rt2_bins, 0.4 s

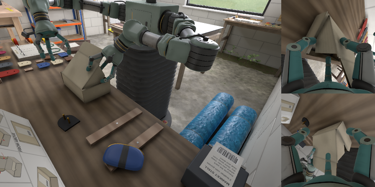R 578 -77 956, 7 53 -85, -86 -40 -32, 106, tips 0 -62 147, 53 30 147, -53 30 147. L 476 114 910, 54 -38 -75, 75 -19 64, 72, tips 0 43 147, 38 -22 147, -39 -22 146. Base. Camera 768 664 1242, -59 -55 -59, -71 70 6

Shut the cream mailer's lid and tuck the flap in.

0 142 187 110 135 154 147 33 128 122 128 133 131 128 123 131 128 128 129 128 128 128 128 152 128 129 129 128 128 128 128 128 128 128 128 128
